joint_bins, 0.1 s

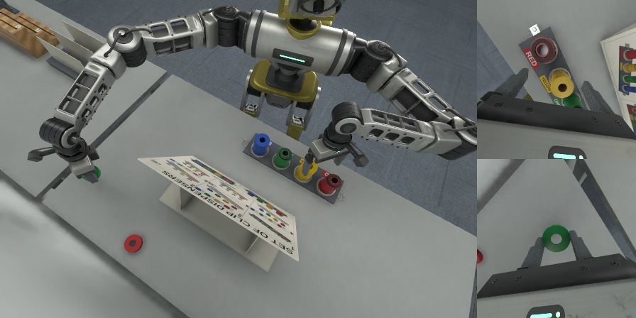R joints 97 52 -109 50 -86 72 -142, 566 -514 67, 16 -14 -98, -65 -76 0, 50. L joints 90 52 -82 135 -95 101 -63, 337 186 116, 16 12 -98, 58 -81 0, 105. Torso joints 335. Base. Camera 669 -12 744, -40 -9 -91, -30 95 4

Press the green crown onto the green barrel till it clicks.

137 142 126 158 121 134 146 94 133 144 123 127 128 123 112 243 128 128 128 128
